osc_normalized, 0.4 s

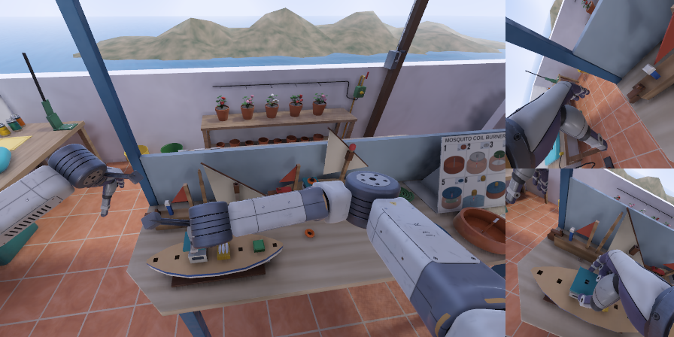R 468 100 160, -1 28 -96, 100 0 -1, 33, tips 15 14 124, 15 80 125, 6 44 71, -10 40 63, -20 36 59. L 618 350 196, -1 32 -95, -100 -2 1, 96, tips 15 12 123, 21 -106 124, 4 -106 125, -13 -107 122, -28 -104 102. Base. Camera 135 -12 641, 78 -11 -61, -13 -99 0

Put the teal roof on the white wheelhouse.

[0.006, -0.006, -0.031, 0.013, -0.002, 0.000, 0.62, 0.000, 0.000, 0.000, 0.000, 0.000, 0.000, 0.000, 0.000, 0.000, 0.000, 0.000, 0.000, 0.000, 0.000, 0.000, 0.000, 0.000, 0.000, 0.000, 0.000, 0.000, -1.00, 0.000, 0.000, 0.000, 0.000, 0.000, 0.000, 0.000, 0.000, 0.000, 0.000, 0.000, 0.000, 0.000, 0.000, 0.000, 0.000, 0.000, 0.000]
